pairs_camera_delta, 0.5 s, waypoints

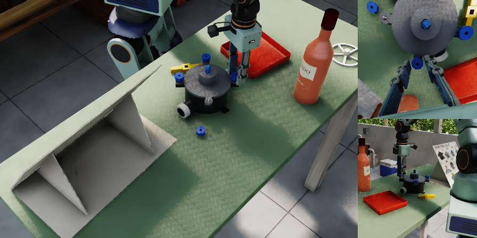R 168 -134 1271, 0 65 76, -44 -68 58, 36. Camera 992, 0 -64 -77

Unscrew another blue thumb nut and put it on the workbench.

position x=+0 y=+0 z=+0 rotation rx=+0.2 ry=+27.9 rz=+32.4 grip=-16
